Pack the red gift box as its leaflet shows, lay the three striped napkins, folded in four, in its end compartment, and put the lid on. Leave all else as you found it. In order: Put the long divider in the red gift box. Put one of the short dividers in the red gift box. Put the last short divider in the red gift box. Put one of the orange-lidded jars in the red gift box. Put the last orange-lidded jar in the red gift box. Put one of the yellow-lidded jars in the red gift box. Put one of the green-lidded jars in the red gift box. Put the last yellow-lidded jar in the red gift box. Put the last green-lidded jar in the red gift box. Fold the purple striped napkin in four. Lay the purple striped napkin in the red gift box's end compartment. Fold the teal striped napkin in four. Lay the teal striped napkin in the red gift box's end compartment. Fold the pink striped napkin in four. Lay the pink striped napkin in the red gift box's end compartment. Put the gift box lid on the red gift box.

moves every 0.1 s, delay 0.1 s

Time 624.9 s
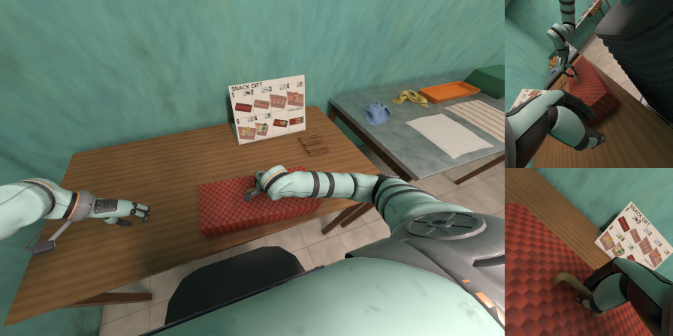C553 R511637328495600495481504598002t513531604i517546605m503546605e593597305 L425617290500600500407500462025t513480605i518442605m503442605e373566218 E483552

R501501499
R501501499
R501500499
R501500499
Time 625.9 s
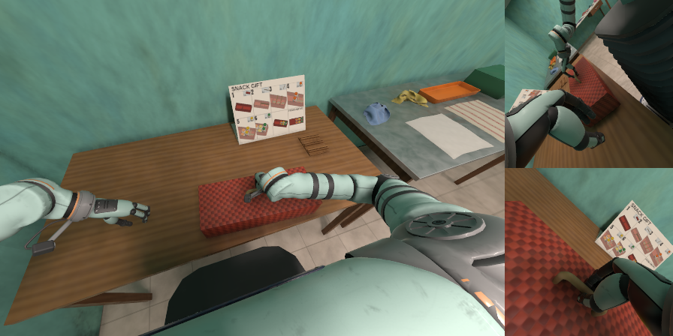C553 R511639328495600495481504598000t513532604i517545605m504544605e593598305 L425617291500600500407500462025t513480605i518442605m503442605e373566219 E483552

R501504499t500501500i500499500
R501504499m500501500
R500505499t501500500i500502500m500502500
R500506499t501499501i500504501m500503501
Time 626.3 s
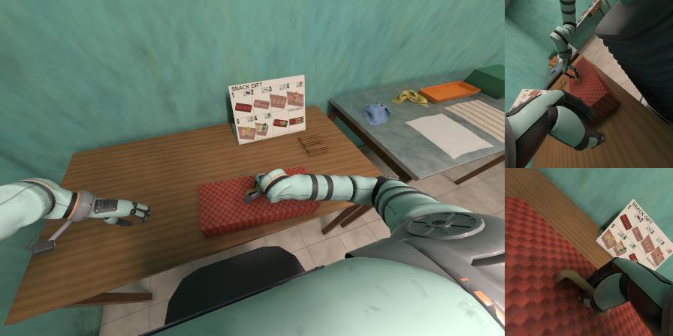C553 R511641328495600495481504598000t512533604i517544605m504544604e593598304 L425617291500600500407500462025t513480605i518442605m503442605e372566218 E483552

R501505499
R501504499
R501503499
R501503499
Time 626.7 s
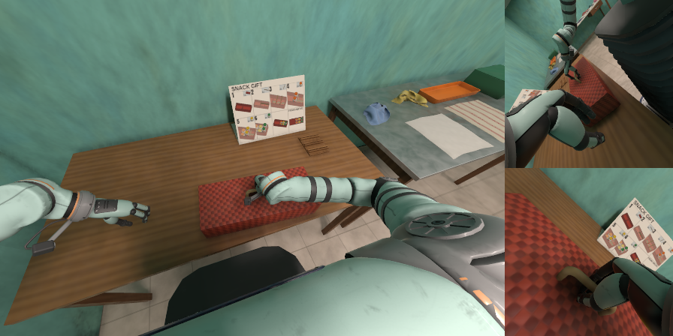C553 R511643328495600495481504598002t513532605i517547605m504546605e593599304 L425617291500600500407500462025t513480605i518442605m503442605e373566219 E483552

hold
R501503499i501501500m500502501
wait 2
R501501499t500496500i500505501m500507502 Lt500503500i500497500m500497500
R501499499t500489499i500512500m500514501 Lt500508500i500491500m500491500
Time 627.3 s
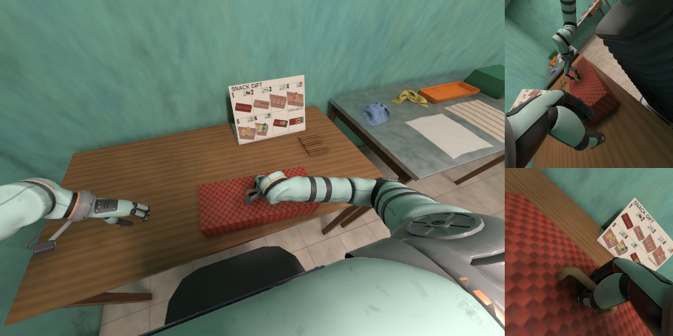C553 R511643329495600495481504598002t513532605i518547605m504546604e593599304 L425617291500600500407500462025t513480605i518442605m503442605e372566219 E483552

R501498499t499481499i501520500m500520501 Lt500514500i500486500m500486500
R501497499t500481500i500525499m500524500 Lt500517500i500483500m500483500
R501496499t500482500i500518500m500528498 Lt500518500i500482500m500483500
R501496499t500483500i499514500m500529495e499496503 Lt500518499i500486500m500482500
